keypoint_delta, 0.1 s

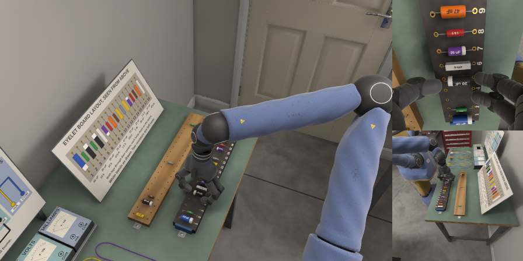R 0 1061 649, -8 98 -19, 86 -3 -50, 47, tips 0 -36 159, 15 35 164, -15 33 159. Base. Camera 1945, 0 75 67, 100 0 0

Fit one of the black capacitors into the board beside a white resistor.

R500501500496499502504499498t500500500i500499496m500502500 B500500500
